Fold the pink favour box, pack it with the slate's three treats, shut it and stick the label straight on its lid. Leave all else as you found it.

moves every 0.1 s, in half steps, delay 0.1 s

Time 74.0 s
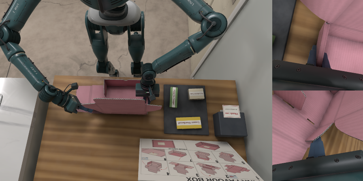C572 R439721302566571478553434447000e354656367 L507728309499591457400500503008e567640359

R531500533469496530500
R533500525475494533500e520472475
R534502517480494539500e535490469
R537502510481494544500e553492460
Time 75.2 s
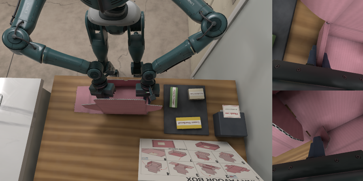C572 R459721305507588452598485487000e390643347 L508728309500591457400500502008e567640359

R515500478497494522500
R508500489
hold
hold
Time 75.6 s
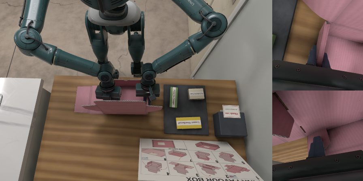C572 R462721301498587451600497491000e396642346 L508728309500591458400500502008e567640359

hold
hold
R498496512501502492500
R493488531503506478500
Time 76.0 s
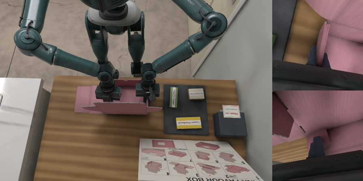C572 R462721302500587451599495490000e395642346 L508728309500591458400500502008e567640359

R489478545509512469500
R490468551515516468510
R496456552526524474509
R500442553539532484511
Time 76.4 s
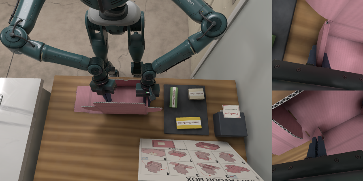C572 R460714312513591460594476476009e382641349 L508728309499591457400500502008e567640359

R505446549544540491500
R505464545537550494507
R504482541529558496500
R502494537523562497505
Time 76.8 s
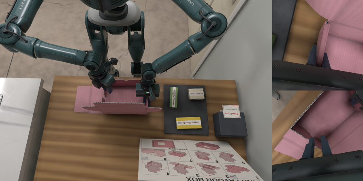C572 R460706322508598481578482440020e383638348 L508728309499591458400500502008e567640359

R505500535518564499500
R503502535518564501505
R505502535516564500500
R505504533516564500505
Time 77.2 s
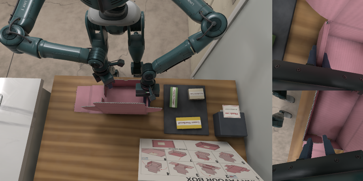C572 R460705330502600491542491410030e386640348 L508728309499591458400500502008e567640359

R505504535516564500500
R503504533516562500500
R504502525512546500500
R502502512506522499500
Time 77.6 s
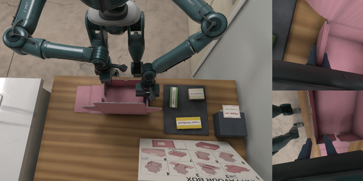C572 R461706336500600501501501400035e388642347 L508728309499591458400500502008e567640359

hold
R500500500500500500500
R500500498
R500500498500500500497
R500514498500500500497
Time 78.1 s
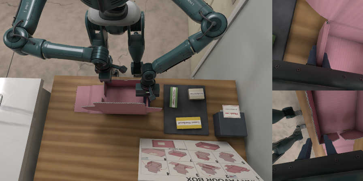C572 R461706337500600501499501400032e387642347 L508728309499591458400500502008e567640359

R502536498500500500493
R502552498
R503552496500500500491
R501548496
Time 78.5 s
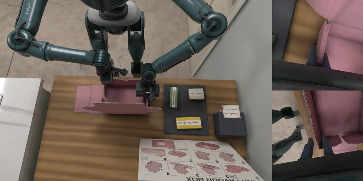C572 R462715336500600501499501400016e389647348 L508728309499591458400500502008e567640359

R498544498500500500493
R500532498
R499518496500502500491
R501506494
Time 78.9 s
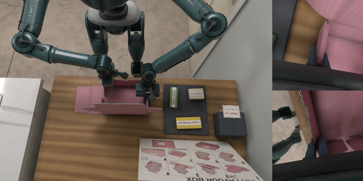C572 R462721335500600501498501400003e389650348 L508728309500591458400501502008e567640359

R500504498
L500508498
L500512498
L500518498
L502524498
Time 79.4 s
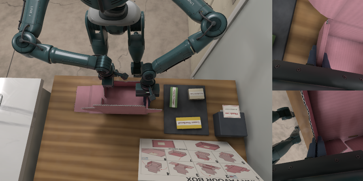C572 R462721335500600501498501400003e389650348 L508728309499591458400500502008e567640359

L502526498
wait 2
L502528498496500501508
hold
L502528498496500499508
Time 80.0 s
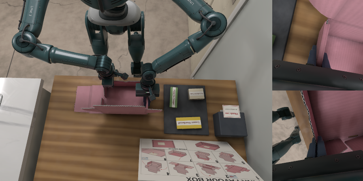C572 R462721335500600501498501400003e389650348 L508728309499590457400500502009e567640359

L502526500498500500508
L502518500
L502510500
hold
